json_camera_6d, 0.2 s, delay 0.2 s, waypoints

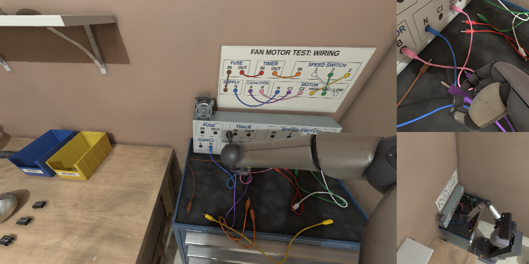R 144 140 608, -27 31 91, 94 31 17, 1, tips 15 30 90, 15 49 91, 6 38 52, -8 36 47. Base. Head 6 38. Camera 1530, 0 -79 -61
{"arm": {"position": [0.144, 0.140, 0.608], "rotation": [0.226, -0.899, 0.375, 0.936, 0.308, 0.173], "gripper": 0.001, "thumb": [0.015, 0.030, 0.090], "index": [0.015, 0.049, 0.091], "middle": [0.006, 0.038, 0.052], "ring": [-0.008, 0.036, 0.047]}, "base": [0.000, 0.000, 0.000], "head": [0.099, 0.661]}

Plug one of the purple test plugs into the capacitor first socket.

{"arm": {"position": [0.129, 0.120, 0.697], "rotation": [0.328, -0.869, 0.371, 0.877, 0.426, 0.222], "gripper": 0.001, "thumb": [0.017, 0.042, 0.083], "index": [0.018, 0.037, 0.084], "middle": [0.006, 0.038, 0.052], "ring": [-0.008, 0.035, 0.048]}, "base": [0.000, 0.000, 0.000], "head": [0.086, 0.661]}
